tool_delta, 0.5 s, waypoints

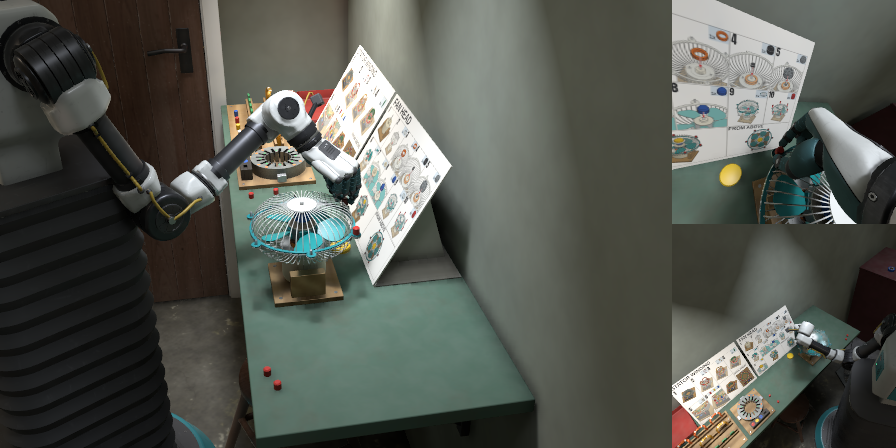R 12 682 1297, 10 99 14, 89 -2 -46, 5, tips 15 33 124, 15 62 126, 7 45 63, -10 43 56, -22 42 51. Base. Camera 848, 0 50 87, 100 1 0

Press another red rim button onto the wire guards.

R501501491503482500504t500496500i500502500m499499508r500498505l501497505 B500500500
